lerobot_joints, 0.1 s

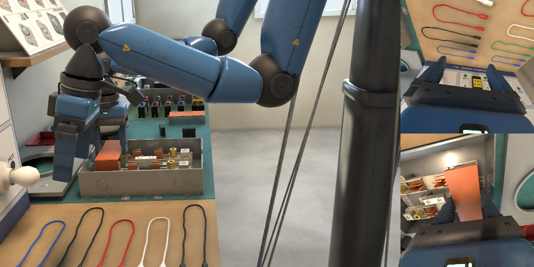R joints -22 23 66 0 -89 112, 539 -33 86, 0 0 -100, 100 0 0, 57. L joints 11 10 106 0 -101 -11, 526 305 203, 24 5 -97, -1 100 5, 94. Torso joints 845. Base. Camera 303 926 475, 0 -94 -35, -100 1 -3
{"right_j1.pos": -21.7, "right_j2.pos": 23.3, "right_j3.pos": 65.9, "right_j4.pos": 0.0, "right_j5.pos": -89.3, "right_j6.pos": 111.9, "right_grip.pos": 61, "left_j1.pos": 11.4, "left_j2.pos": 9.5, "left_j3.pos": 105.7, "left_j4.pos": 0.0, "left_j5.pos": -101.0, "left_j6.pos": -11.3, "left_grip.pos": 100, "t1.pos": 845.0, "forward.pos": 0.0, "left.pos": 0.0, "turn_left.pos": 0.0}

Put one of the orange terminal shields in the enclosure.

{"right_j1.pos": -21.8, "right_j2.pos": 23.5, "right_j3.pos": 64.0, "right_j4.pos": 0.0, "right_j5.pos": -87.6, "right_j6.pos": 112.0, "right_grip.pos": 58, "left_j1.pos": 11.4, "left_j2.pos": 9.5, "left_j3.pos": 105.7, "left_j4.pos": 0.0, "left_j5.pos": -101.0, "left_j6.pos": -11.3, "left_grip.pos": 100, "t1.pos": 845.0, "forward.pos": -0.1, "left.pos": -0.2, "turn_left.pos": 0.0}
